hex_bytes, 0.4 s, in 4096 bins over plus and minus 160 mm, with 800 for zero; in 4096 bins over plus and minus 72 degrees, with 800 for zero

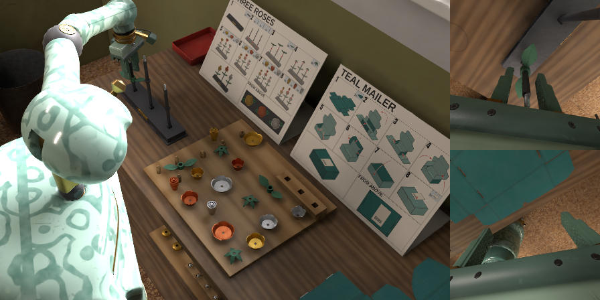R 283 901 301, 0 100 0, 30 0 -95, 110. L -297 1028 1301, 2 100 -3, -45 -2 -89, 36. Base. Camera 1127, 0 73 68, 100 1 0

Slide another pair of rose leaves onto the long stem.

80080080080080080000082083C4C38077FE7E3AC5800800800
